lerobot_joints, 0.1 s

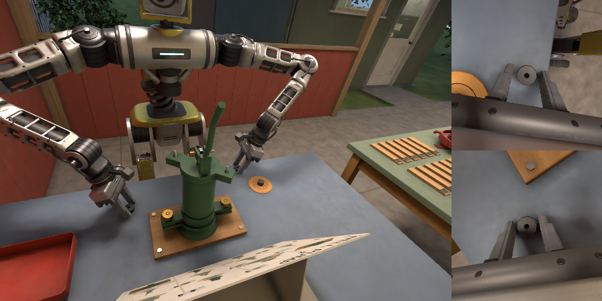R joints 62 64 -96 119 68 -48 -12, 355 -188 18, 13 35 -93, 94 -35 0, 37. L joints 72 74 -113 126 77 -45 -45, 271 213 17, -4 -38 -93, -100 10 0, 40. Torso joints 398. Base. Camera 846 -137 570, -73 36 -58, 37 92 11
{"right_j1.pos": 61.7, "right_j2.pos": 64.4, "right_j3.pos": -95.6, "right_j4.pos": 118.6, "right_j5.pos": 67.7, "right_j6.pos": -47.8, "right_j7.pos": -12.2, "right_grip.pos": 33, "left_j1.pos": 72.3, "left_j2.pos": 73.8, "left_j3.pos": -113.1, "left_j4.pos": 126.5, "left_j5.pos": 76.8, "left_j6.pos": -44.8, "left_j7.pos": -44.8, "left_grip.pos": 36, "t1.pos": 398.3, "forward.pos": 0.0, "left.pos": 0.0, "turn_left.pos": 0.0}

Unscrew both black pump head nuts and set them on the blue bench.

{"right_j1.pos": 61.6, "right_j2.pos": 64.3, "right_j3.pos": -95.7, "right_j4.pos": 118.6, "right_j5.pos": 67.6, "right_j6.pos": -47.8, "right_j7.pos": -12.2, "right_grip.pos": 38, "left_j1.pos": 72.2, "left_j2.pos": 73.7, "left_j3.pos": -113.1, "left_j4.pos": 126.5, "left_j5.pos": 76.8, "left_j6.pos": -44.7, "left_j7.pos": -44.7, "left_grip.pos": 36, "t1.pos": 398.1, "forward.pos": 0.0, "left.pos": 0.0, "turn_left.pos": 0.0}
